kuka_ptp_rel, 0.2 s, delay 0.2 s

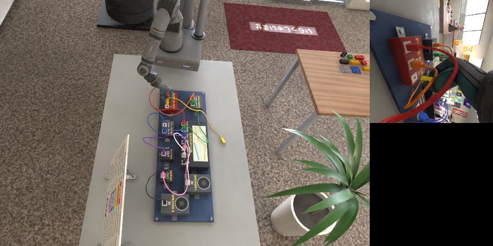R joints -1 32 -18 123 -99 -61 -21, 444 41 89, 58 19 -79, -30 95 0, 3, tips 14 29 104, 14 50 105, 5 38 52. Torso joints 579. Base. Camera 1234 108 1184, -52 3 -85, -11 99 11

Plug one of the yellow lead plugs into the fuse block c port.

GRIP(0.0)
